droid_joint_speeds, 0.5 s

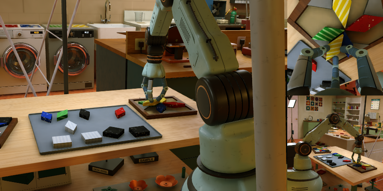R joints 69 39 85 11 54 144, 183 -536 909, 0 1 -100, -77 64 0, 30, tips 0 -24 147, 18 13 145, -18 13 145. Torso joints 244. Base. Camera 82 788 1314, 10 -95 -29, -99 -11 4

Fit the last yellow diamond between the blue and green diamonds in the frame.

[0.02, 0.04, -0.03, 0.00, -0.01, -0.02, 0.89, 0.000, 0.000, 0.000, 0.000, 0.000, 0.000, 0.000, 0.000, 0.000, 0.000, 0.000, 0.000, 0.000]
